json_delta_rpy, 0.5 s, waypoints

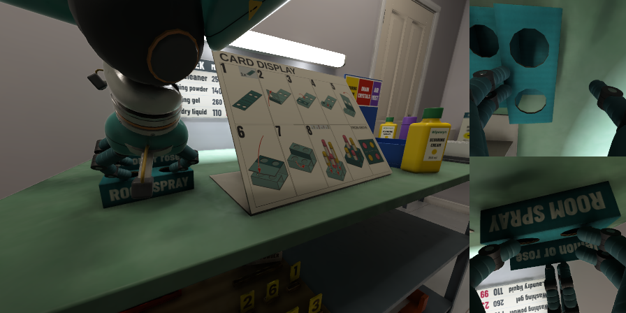R 403 252 56, 53 59 -60, -67 73 12, 58, tips 0 -38 136, 12 38 138, -12 38 138. L 475 336 100, 4 5 -100, 65 76 6, 88, tips 0 56 145, 12 -50 148, -12 -50 148. Base. Head 17 11. Camera 185 27 134, 94 29 -20, 30 -96 0

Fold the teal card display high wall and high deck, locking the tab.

{"right": {"position": {"x": -0.6, "y": -0.3, "z": -12.7}, "rotation": {"roll": -0.4, "pitch": 1.1, "yaw": 0.1}, "grip": 0.50, "thumb": {"thumb_x": 0.0, "thumb_y": -4.7, "thumb_z": 2.3}, "index": {"index_x": 0.0, "index_y": 0.2, "index_z": 0.6}, "middle": {"middle_x": 0.0, "middle_y": 0.1, "middle_z": -0.1}}, "left": {"position": {"x": 0.1, "y": 0.1, "z": 7.0}, "rotation": {"roll": 0.7, "pitch": -0.5, "yaw": 0.1}, "grip": 0.72, "thumb": {"thumb_x": 0.0, "thumb_y": -0.1, "thumb_z": 0.0}, "index": {"index_x": 0.0, "index_y": -4.1, "index_z": -1.0}, "middle": {"middle_x": 0.0, "middle_y": -3.6, "middle_z": -0.9}}, "base": {"forward": 0.0, "left": 0.1, "turn_left": 0.0}}
